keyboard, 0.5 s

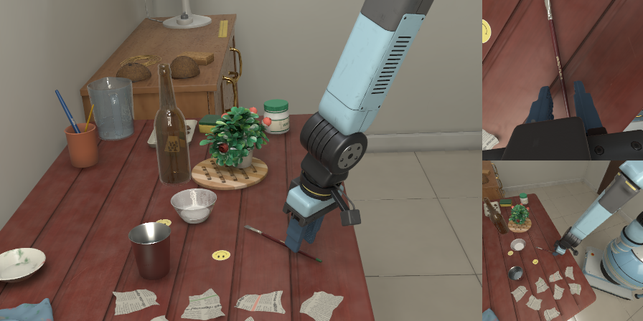R 75 603 1005, -23 94 25, 73 0 69, 30. Camera 634, -2 40 91, 100 5 0

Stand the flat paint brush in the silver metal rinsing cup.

> a3 f13 w3
